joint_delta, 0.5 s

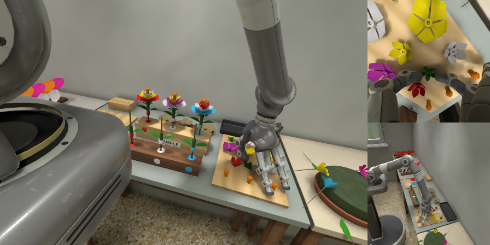R joints 22 58 -19 95 22 37 71, 515 -338 26, 0 0 -100, -77 -63 0, 26, tips 0 -26 158, 30 124 157, 0 23 160, -30 119 162. Torso joints 841. Base. Camera -23 -204 451, 85 19 -49, 27 -96 8

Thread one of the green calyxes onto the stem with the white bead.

R500500500500500500500486t500507500i500500500m500492500r500506495 B500500500
